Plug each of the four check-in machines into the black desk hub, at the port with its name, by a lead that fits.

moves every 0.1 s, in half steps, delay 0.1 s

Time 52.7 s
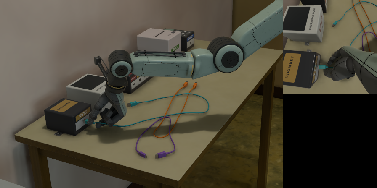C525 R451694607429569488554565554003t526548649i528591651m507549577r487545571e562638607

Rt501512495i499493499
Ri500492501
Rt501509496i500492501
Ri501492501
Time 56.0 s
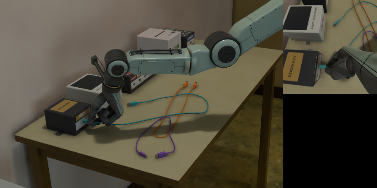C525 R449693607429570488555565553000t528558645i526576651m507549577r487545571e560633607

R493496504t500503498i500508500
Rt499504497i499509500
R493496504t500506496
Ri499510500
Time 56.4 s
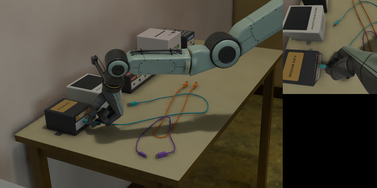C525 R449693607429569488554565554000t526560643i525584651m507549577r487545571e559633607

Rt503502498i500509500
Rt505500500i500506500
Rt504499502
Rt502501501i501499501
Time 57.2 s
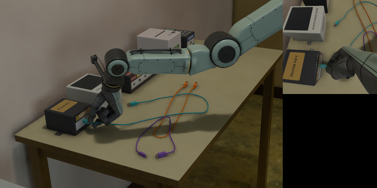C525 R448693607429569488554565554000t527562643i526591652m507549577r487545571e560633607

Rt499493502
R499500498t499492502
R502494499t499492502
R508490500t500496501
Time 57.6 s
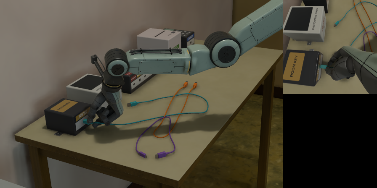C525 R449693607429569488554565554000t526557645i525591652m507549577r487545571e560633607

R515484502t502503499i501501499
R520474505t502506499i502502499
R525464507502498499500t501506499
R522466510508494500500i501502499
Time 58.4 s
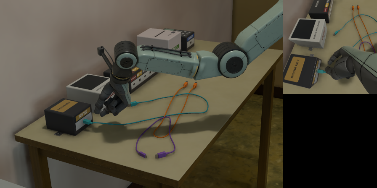C525 R456686611430571490549557566000t527559645i527594650m507549577r487545571e567643607

R522510510525484501500
R515510508519486501500
R507506504511492501500
hold
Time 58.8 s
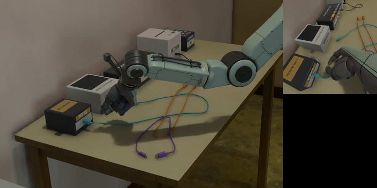C525 R461688613431572494539544581000t527559644i527594650m507549577r487545571e573651606

hold
hold
R500498500
R500488500e498484501
R500470500e498468501
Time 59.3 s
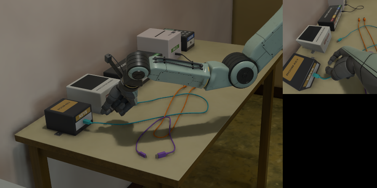C525 R461688613431572495539543582000t527559644i527594650m507549577r487545571e574650606

R500456500e498458499
R500450500e496456499
R500450500e496456499
R500456500e498458501
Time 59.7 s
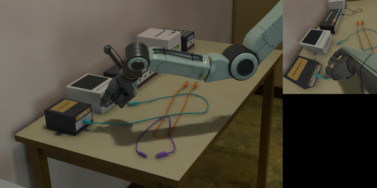C525 R461677613431572495539543582000t527559644i527594650m507549577r487545571e574641606

R500460500e500458500
R500462500e500458500
R500468500e500460500
R500482500e500472500
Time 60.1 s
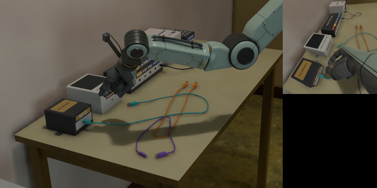C525 R461668613431572495539543582000t527559644i527594650m507549577r487545571e574631606

hold
hold
hold
hold
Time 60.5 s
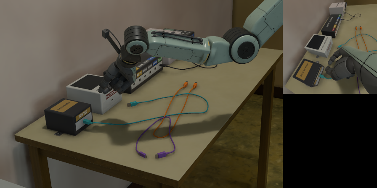C525 R461667613431572495539543582000t527559644i527594650m507549577r487545571e574630606

R503500503
R514514521508492500500
R524528541518484499500
R533532555522478498500
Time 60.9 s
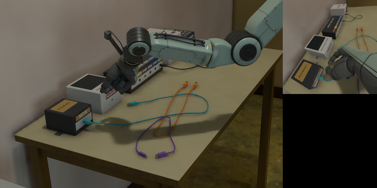C525 R463669616432573495535539585000t527559644i527594650m507549577r487545571e576632607

R538534560525476499500
R543538562527476500500
R545538562527476499500
R545538562527476499500
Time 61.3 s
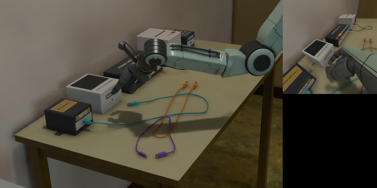C525 R472678629434575497519521596000t527559644i527594650m507549577r487545571e589644612

R545540562529476498500
R547536561529476498500
R547528561527476499500
R549520561526476497500
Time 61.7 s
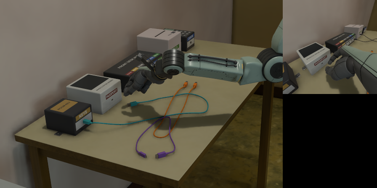C525 R484686645436577500497497600000t527559644i527594650m507549577r487545571e610655619

R548516559526476497500
R543522548522480498500
R535530536518486499500
R523534521511492501500
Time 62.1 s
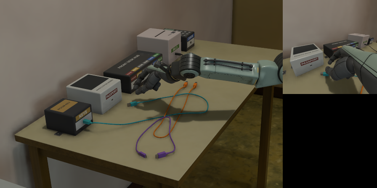C525 R493691656438578504481481596000t527559644i527594650m507549577r487545571e624659622

R509530510504498501500
R502518501502500499500
hold
hold
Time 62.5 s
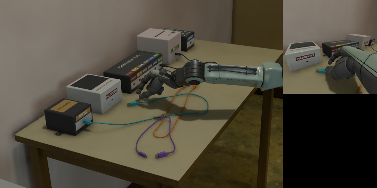C525 R495696657438578505480479596000t527559644i527594650m507549577r487545571e626660622

hold
hold
R489506497
R479512493
R477516492
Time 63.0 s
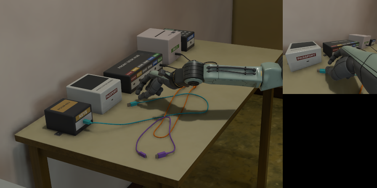C525 R493696656438578505480479596000t527559644i527594650m507549577r487545571e625660622

R481516493
R488516495501500502500
R498518499
R502516499
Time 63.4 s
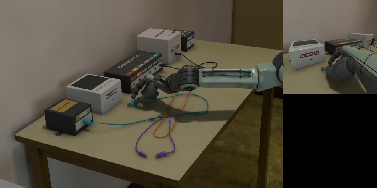C525 R489701655437578505480478596000t527559644i527594650m507549577r487545571e620659622

R501510502
R500508500
R500504500
Rt500500501
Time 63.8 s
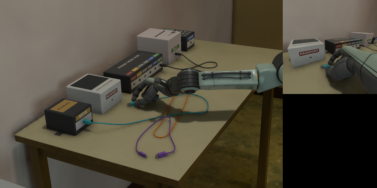C525 R490702655437578505480478596000t528560643i527594650m507549577r487545571e620659622

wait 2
Rt500499501i500496500
Rt503501499i500489500
Rt503502498
Rt502503497i500490500
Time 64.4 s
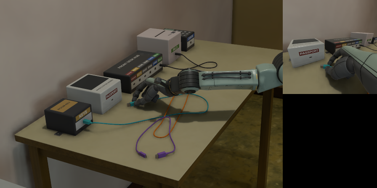C525 R490703655437578505480478596000t530560644i527587650m507549577r487545571e620659622

Rt500505496i500489500
Rt499506495i500489499
Rt500508495i500488498
Rt500509496
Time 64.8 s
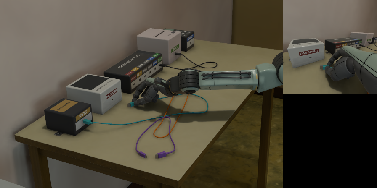C525 R490702655437578505480478596000t530560642i528584651m507549577r487545571e620659622

Rt500511497
Rt500513496
hold
hold
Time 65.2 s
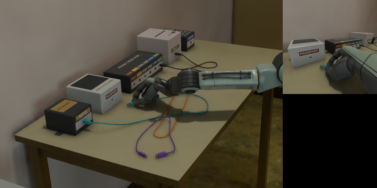C525 R490702655437578505480478596000t530561643i528586651m507549577r487545571e620659622

R499476504496502499500
R500452513490504501500
R502450520480510504500
R505462526472514504500
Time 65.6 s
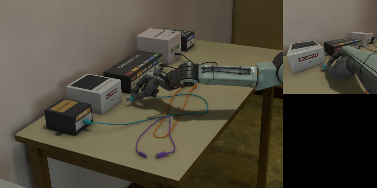C525 R490696657437577502483484597000t530562643i528586651m507549577r487545571e620659622

R506476527468514505500
R506486527468514505500
R506492527470514505500
R508494527470514505500
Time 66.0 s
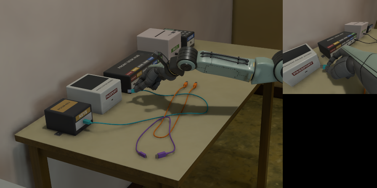C525 R491691663433573490495510599000t530562643i528586651m507549577r487545571e619658625

R510492526468514505500
R512492528468514503500
R515492529468516503500
R515492529468516503500
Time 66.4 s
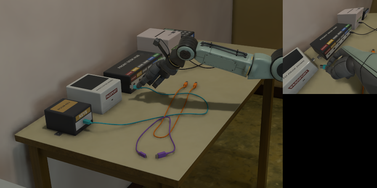C525 R493689668429568481504531595000t530562643i528586651m507549577r487545571e618658628

R515492529470514503500
R513490530470512503500
R508488529468512503500
R507488531468512503500
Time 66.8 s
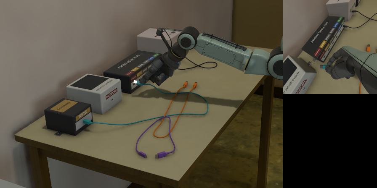C525 R496686675424558472513556581000t530562643i528586651m507549577r487545571e617657633

R509490531468512503500
R513492530466512504500
R517496529468510503500
R519500528468510503500
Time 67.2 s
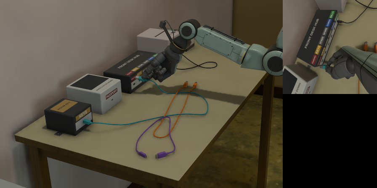C525 R499684681419548466518576563000t530562643i528586651m507549577r487545571e615656638

R522504527468512503500
R526508526468514503500
R528512523468512503500
R524516524467512501500
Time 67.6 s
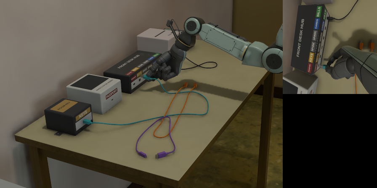C525 R503685686415537463520588543000t530562643i528586651m507549577r487545571e617655641

R510524528471512502500
R498528530475510501500
R488526524484506501500
R484518517494504500500
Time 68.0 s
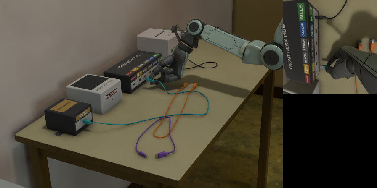C525 R505690692411528463521595521000t530562643i528586651m507549577r487545571e616654646

R490510507
hold
hold
hold
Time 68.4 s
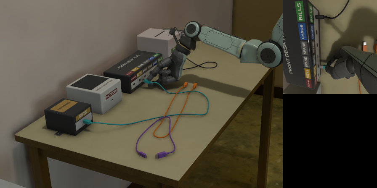C525 R503692694411528464522596520000t530562643i528586651m507549577r487545571e614653648

R496496501500500494500
R492494500500500485500
R490494501499500484500
R492496502497500484500
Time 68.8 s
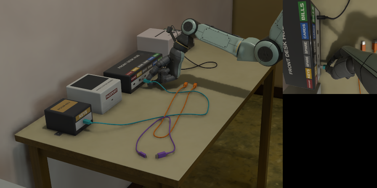C525 R502691694413535464529594519000t530562643i528586651m507549577r487545571e610651650

R492496502499500490500
R492498502
R495500504
R495500504
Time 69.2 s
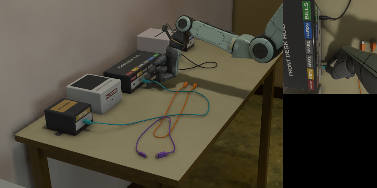C525 R500691695415538464534592519000t530562643i528586651m507549577r487545571e607649652

R495500504
R494500502
R493498504
R493498504
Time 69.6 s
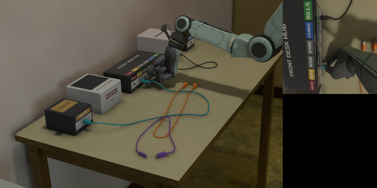C525 R500691695415539464534592519000t529563643i528587651m507549577r487545571e606648653

hold
R494500502
hold
hold
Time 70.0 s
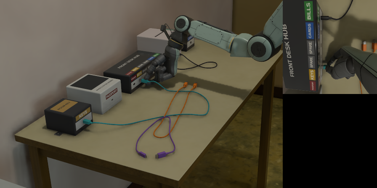C525 R499691696415539464534592519000t529563643i528587651m507549577r487545571e606648653

R492498502
R488498503
R488498503
R486496502
R484496503
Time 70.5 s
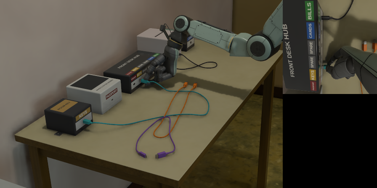C525 R499691696415539464534592519000t528564642i527588651m507549577r487545571e605648654

hold
R492496502
R496498501
R496498501
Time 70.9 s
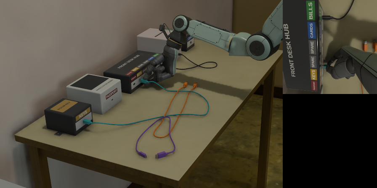C525 R498691696415539464535592519000t528564642i527588651m507549577r487545571e605647654

hold
hold
R498498499
hold
hold
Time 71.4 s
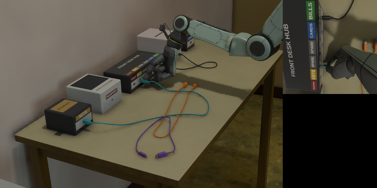C525 R498691696415539464534592519000t529564643i528588652m507549577r487545571e605648653

R498498501
hold
hold
Rt500478508i500500501
Rt500466510i500500501
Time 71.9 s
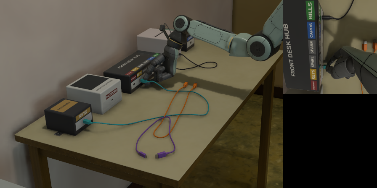C525 R498691696415539464534592519000t529564643i528588652m507549577r487545571e605648653

Rt501459509i500500499
Rt500488503
Rt499511498i500501499
Rt499520496i500500499
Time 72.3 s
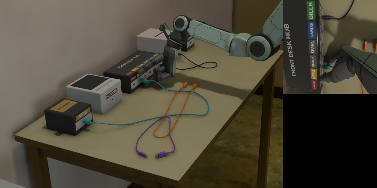C525 R498691696415538464534592519020t529530653i528589651m507549577r487545571e605648653

Rt499515496i500499500
Rt500508498i500498501
Ri500497501
Ri500496501
